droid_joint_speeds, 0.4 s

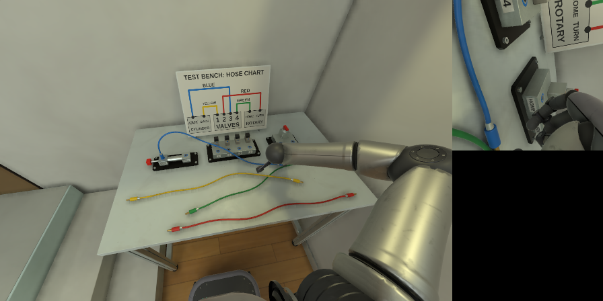R joints 121 55 36 110 45 69 -113, 514 -322 46, -7 -54 -84, 99 -14 0, 15, tips 14 20 90, 14 58 91, 6 37 62, -9 34 55. Torso joints 760. Base. Camera 129 -14 581, 66 -10 -74, -15 -99 0

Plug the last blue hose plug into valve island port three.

[-0.10, -0.03, -0.02, -0.14, -0.04, -0.10, 0.03, 0.85, 0.000, 0.006, -0.001, 0.000, -0.008, -0.003, 0.000, 0.000, 0.000, 0.000, 0.000, 0.000, 0.000, 0.000, 0.000, 0.000]
